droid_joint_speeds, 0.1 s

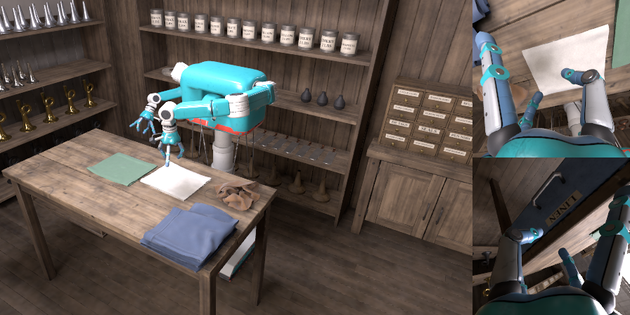R joints -57 21 33 131 66 -52 -32, 146 -501 831, 64 2 -77, 77 2 64, 39, tips 0 -26 123, 96 0 108, 0 26 123, -92 0 112. L joints 97 28 -86 78 -79 80 6, 489 38 992, 0 0 -100, 48 -88 0, 45, tips 0 29 123, 92 0 112, 0 -29 123, -96 0 108. Torso joints 469. Base. Camera 1506 957 1774, -75 -43 -50, -51 86 3

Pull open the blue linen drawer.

[-0.06, -0.41, -0.38, -0.47, 0.51, 0.61, -1.19, 0.69, 0.000, 0.000, 0.000, 0.000, 0.000, 0.000, 0.000, 0.000, 0.000, 0.000, 0.000, 0.000, 0.00, -0.03, 0.02, -0.01, -0.02, 0.01, -0.34, 0.64, 0.000, 0.000, 0.000, 0.000, 0.000, 0.000, 0.000, 0.000, 0.000, 0.000, 0.000, 0.000, -0.010, 0.000, 0.000, 0.00]
